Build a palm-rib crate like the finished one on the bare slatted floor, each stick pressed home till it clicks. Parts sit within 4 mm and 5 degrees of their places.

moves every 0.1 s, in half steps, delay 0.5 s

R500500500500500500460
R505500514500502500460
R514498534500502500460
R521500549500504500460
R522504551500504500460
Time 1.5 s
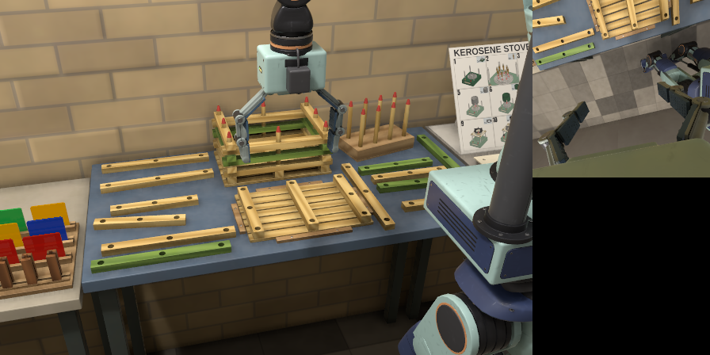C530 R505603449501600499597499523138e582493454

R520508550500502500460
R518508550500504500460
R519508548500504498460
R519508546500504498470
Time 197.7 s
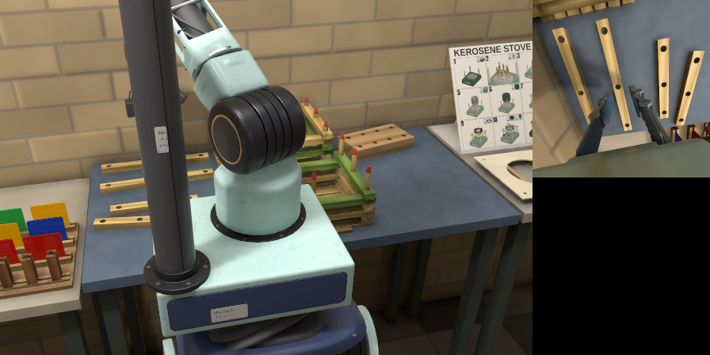C530 R423660548500600499530499405037e445531486

R500512500
R500526500502500500500
R500534500
R500532498
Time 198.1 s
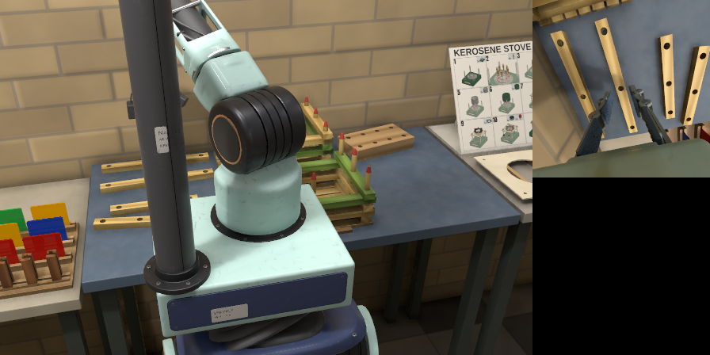C530 R423661549500600499527499404037e444533488

R500530500
R500526500
R500514500
R500504500
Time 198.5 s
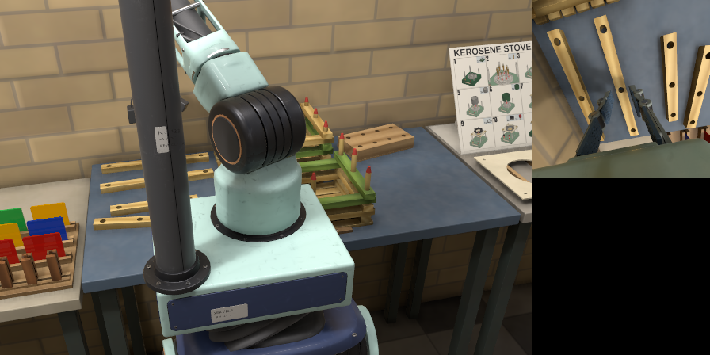C530 R423665549500600500527500404037e444535488

hold
hold
R500500500500500500463
hold
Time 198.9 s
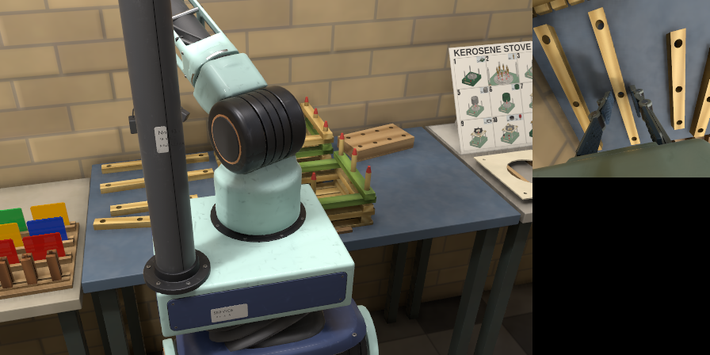C530 R423671549500600500527500404037e443539490

hold
hold
hold
hold
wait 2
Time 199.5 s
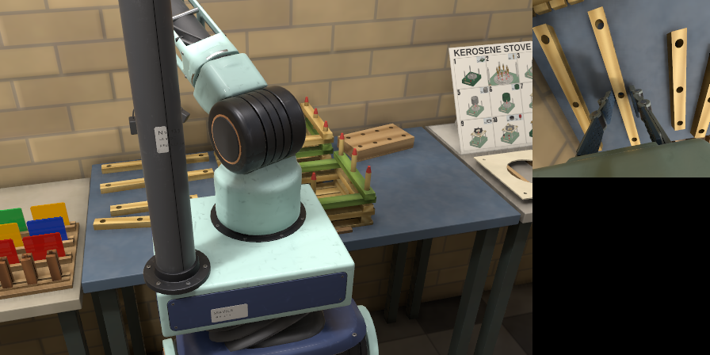C530 R423671549499600500527500404030e443539490

R500474500
R500446500
R500416500
R502400499
R509390496
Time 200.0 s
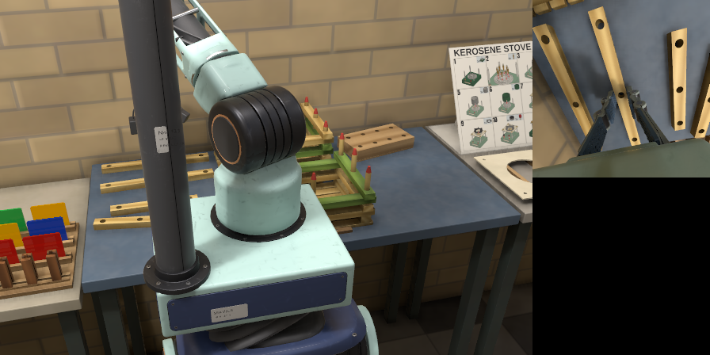C530 R423671549499600500527500404023e443539490

R517392492
R533398484500500498500
R550408473
R567428463
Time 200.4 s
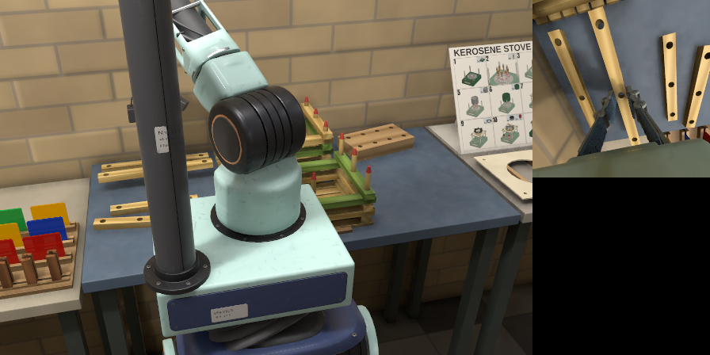C530 R423661549499600500527501404023e444532487

R581444458
R588462454498502500500
R595474450
R598486448499502498500
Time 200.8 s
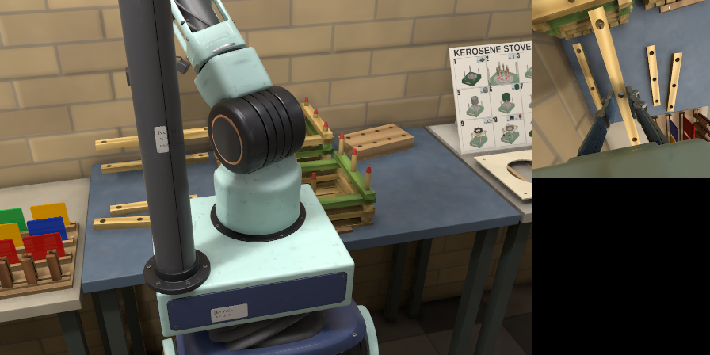C530 R427637547499600501527501404023e450518477

R595494450
R597500450
R598504448498502500500
R598508448
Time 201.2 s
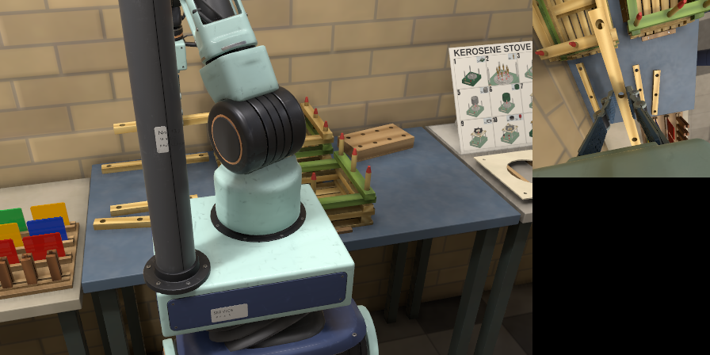C530 R443624538499600501526502403023e461504467

R595510450499502498500
R596512448
R598512448499502498500
R597512450
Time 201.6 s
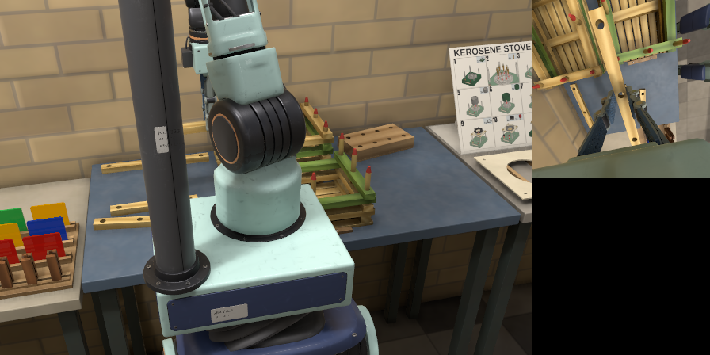C530 R465622526499600501525501403023e472497458

R595514450
R596516448498502500500
R593516451
R574516461499502498500
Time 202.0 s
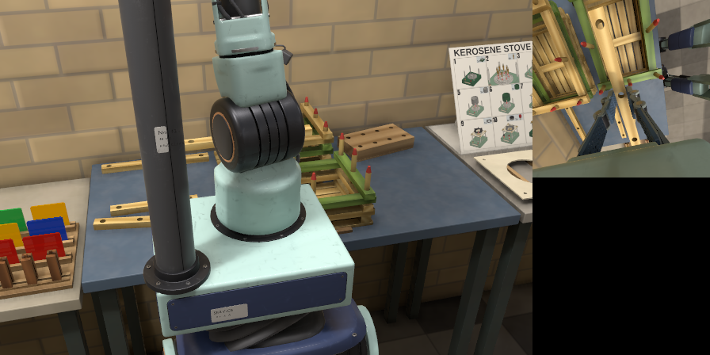C530 R486624515500600501524501403023e482493451

R550516471
R524510485
hold
hold
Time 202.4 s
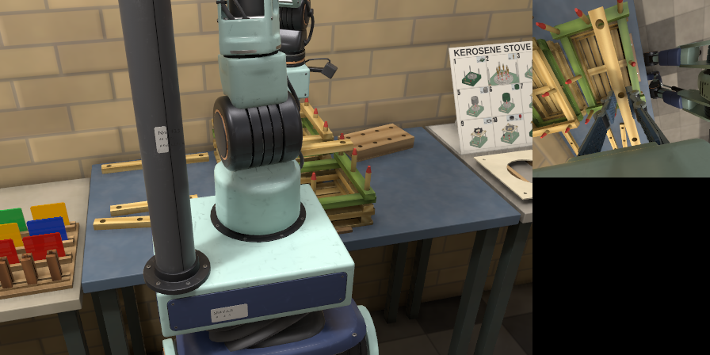C530 R507627503499600501523501403023e489492448

R500500502
hold
hold
hold
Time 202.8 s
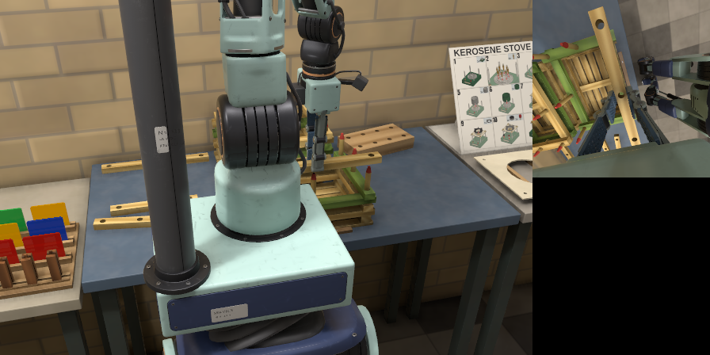C530 R519631496500600500522500402023e491492449

R500508502
R497516503500500502500
R497522503
R500522502
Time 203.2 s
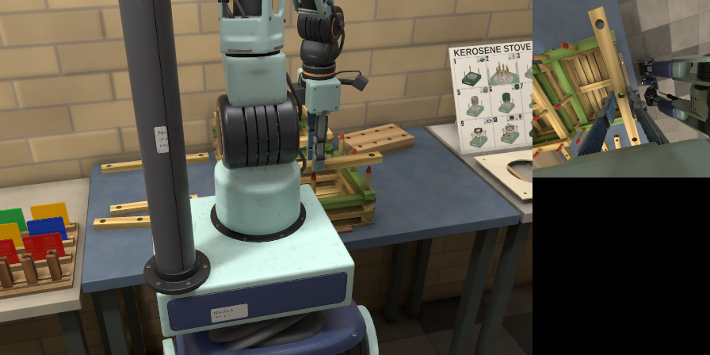C530 R519631496500600500522500402023e491492449

R500512500
hold
hold
R500500500
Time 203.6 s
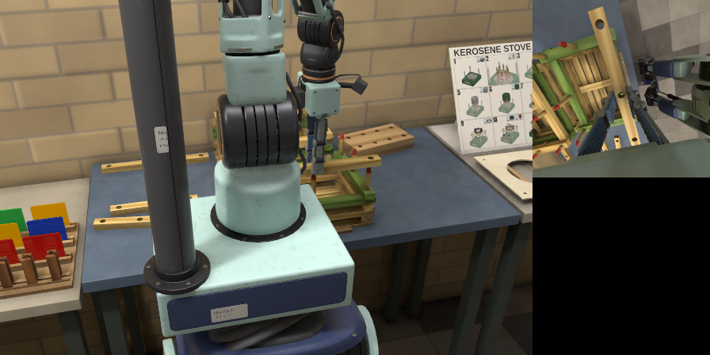C530 R519633497499600500522500402023e491493451

hold
hold
R500510500
R500522500
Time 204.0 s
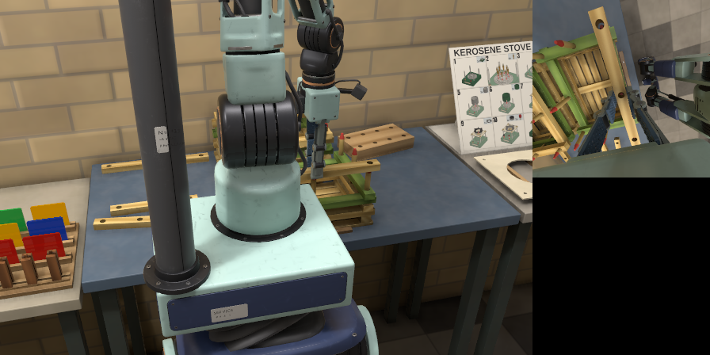C530 R519635497499600500522500402023e491494455

R500534500
R500542500
R500538500
R500530500
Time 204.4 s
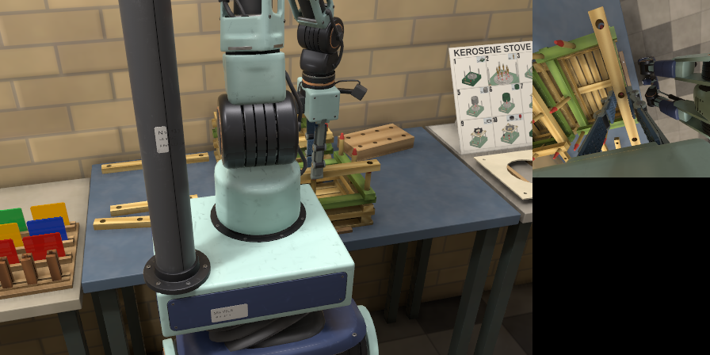C530 R519636497499600500522500402023e491494455

R500522500
R500516500
R500508500
hold
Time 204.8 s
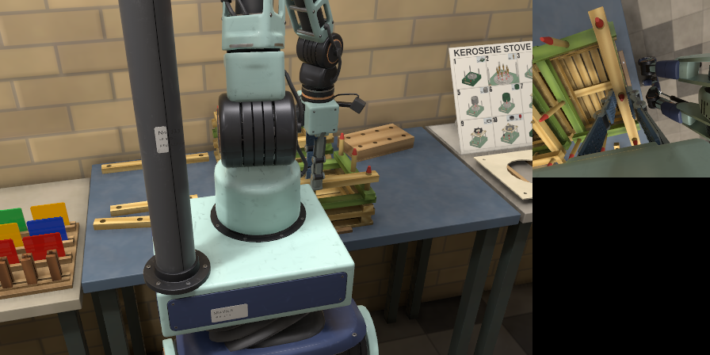C530 R519644497500600499522500402023e492497462

hold
R500502500500500500514
hold
hold
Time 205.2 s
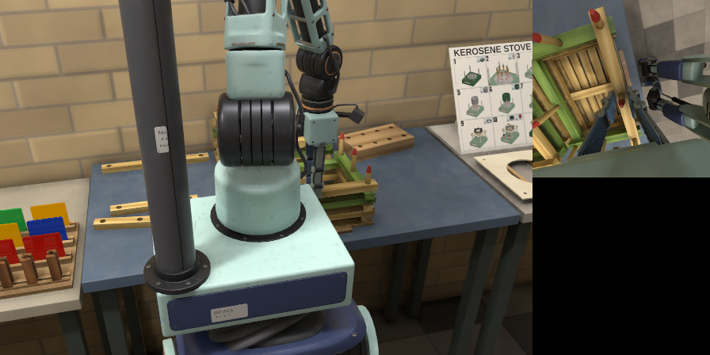C530 R519648497500600500522500402023e494499467

hold
R500486500
R502464500
R498438501
R490414506
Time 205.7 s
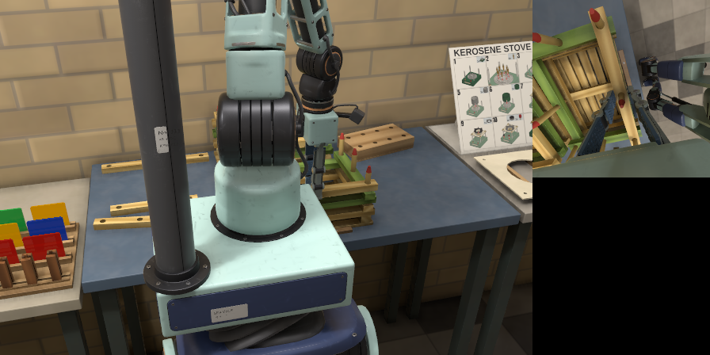C530 R519648497500600500522500402034e494499468

R472414520
R449430539
R429456552500500500500
R417478562
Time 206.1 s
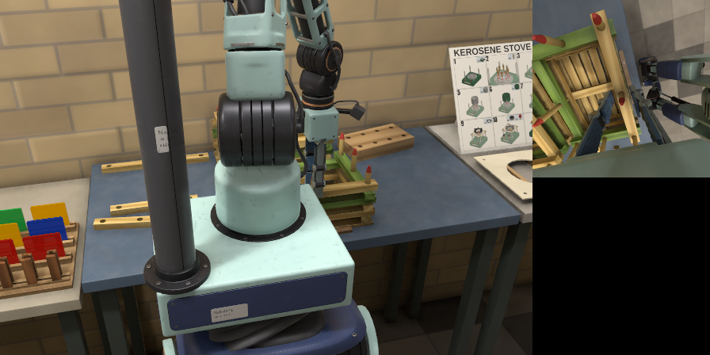C530 R519645497499600500522500402038e493498464

R412498562
R412510562502498500500
R412516562
R415520561
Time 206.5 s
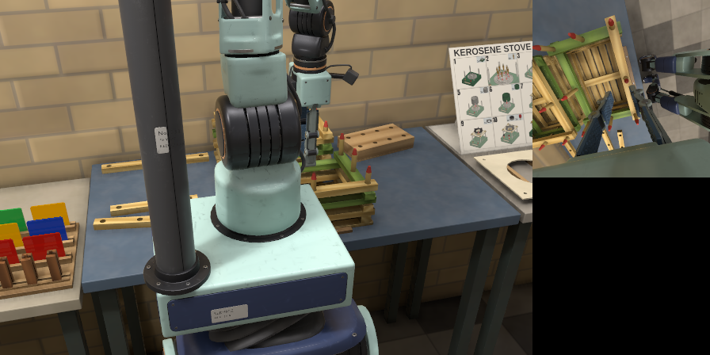C530 R513627502499600500522500402038e489492448

R417524562
R415526561503500503500
R415530559
R417530560
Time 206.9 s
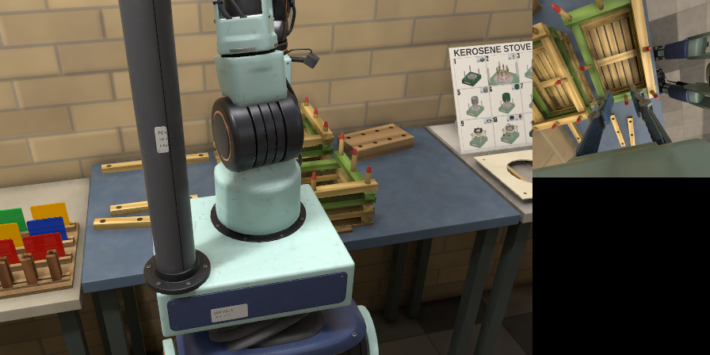C530 R494626515500600500522500403038e482494454

R417532560
R419534560504500501500
R419534560
R419534558
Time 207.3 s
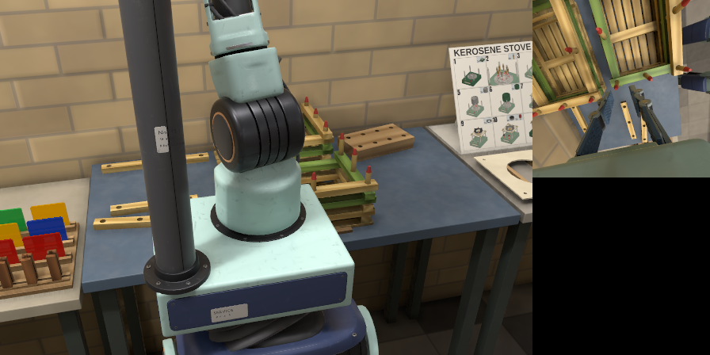C530 R476631529500600501523501403038e473500465

R419534558
R422534557503498503500
R432532551
R447526540
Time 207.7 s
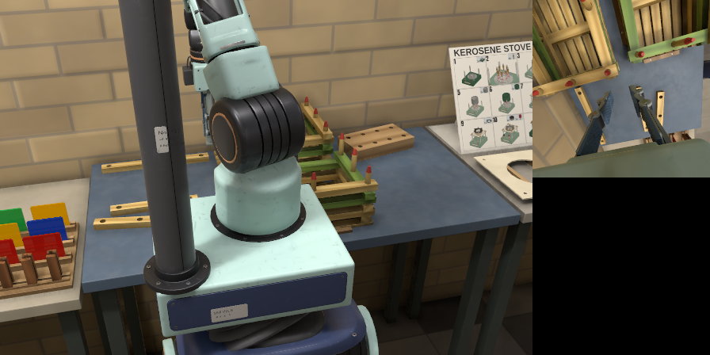C530 R457638542500600502523502403038e462510475

R457522532
R462520528
R464520528
R465522526502500500500
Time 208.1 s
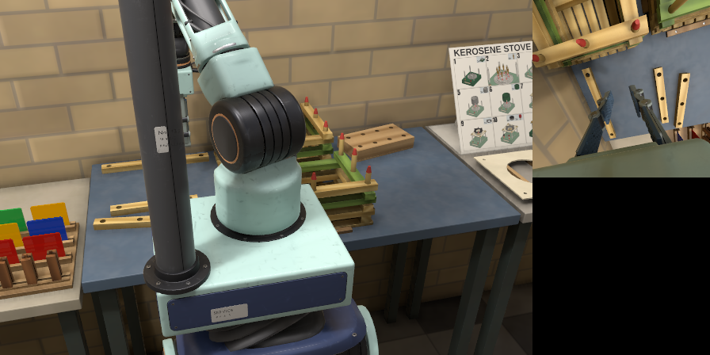C530 R440645555499600502523502403038e453523484

R465524526
R465526526
R467528523502500500500
R475530518
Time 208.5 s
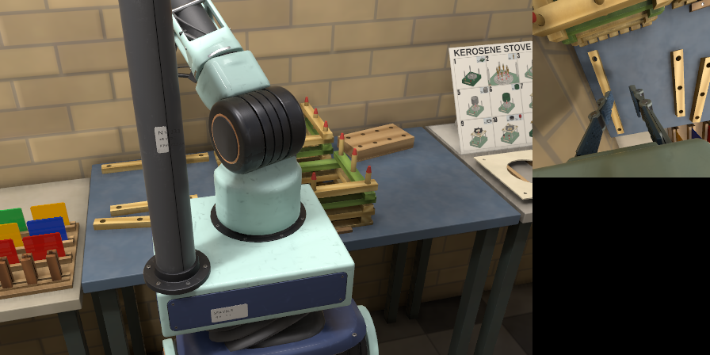C530 R429651563499600503523503403038e448533490

R484524513
R494512507
hold
hold
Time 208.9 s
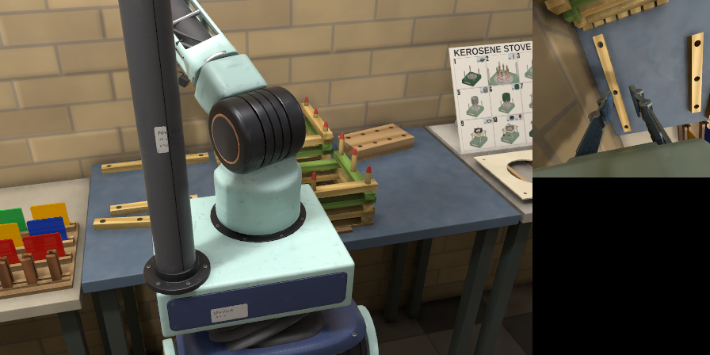C530 R421656569499600503524504403038e444543494

hold
hold
R497514503
R496528507500500502500
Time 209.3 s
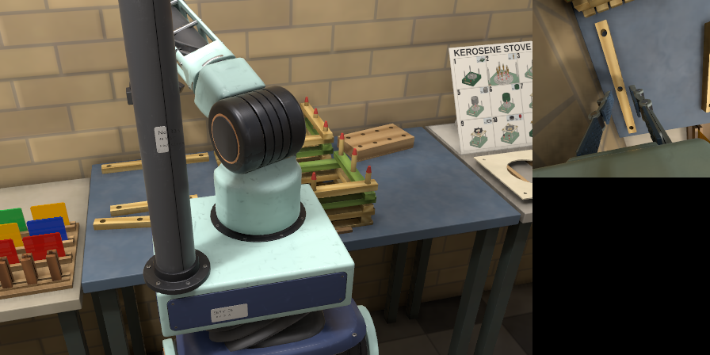C530 R417661572499600504524504403038e443550496

R499536506
R501534502
R500532500
R500528500
